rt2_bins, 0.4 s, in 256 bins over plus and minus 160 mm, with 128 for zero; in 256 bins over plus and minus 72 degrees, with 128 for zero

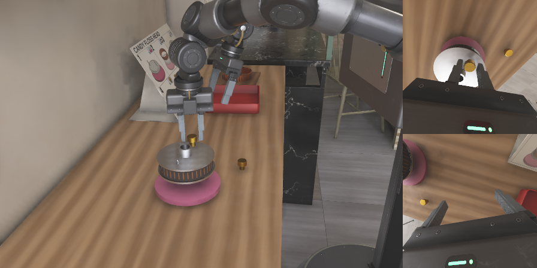R 521 -144 147, 33 9 -94, 25 -97 0, 110. L 613 87 127, 0 0 -100, -100 3 0, 33. Base. Camera 629 941 562, -4 -89 -45, -100 7 -5

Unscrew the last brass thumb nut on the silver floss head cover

0 128 128 128 128 128 128 0 128 128 128 128 128 48 255 128 128 128
